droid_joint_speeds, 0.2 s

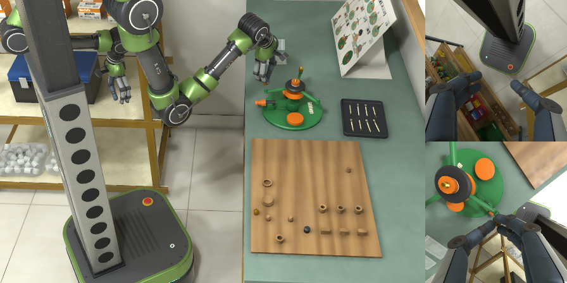R joints -6 7 118 9 -86 163, 533 -162 1009, 2 -6 -100, -91 -41 1, 0, tips 0 -10 145, 12 6 146, -12 8 147. L joints -6 -48 128 -15 -95 -73, 116 189 827, -9 -39 -92, -24 90 -36, 49, tips 0 34 146, 12 -32 146, -12 -33 147. Torso joints 692. Base. Camera -291 -1390 2118, 33 64 -69, 89 -46 -1

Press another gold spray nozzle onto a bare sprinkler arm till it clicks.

[0.02, -0.01, -0.03, 0.01, 0.03, -0.02, 1.00, 0.000, 0.000, 0.000, 0.000, 0.000, 0.000, 0.000, 0.000, 0.000, 0.00, 0.00, 0.00, 0.00, 0.00, 0.00, 0.61, 0.000, 0.000, 0.000, 0.000, 0.000, 0.000, 0.000, 0.000, 0.000, 0.000, 0.000, 0.000, 0.00]
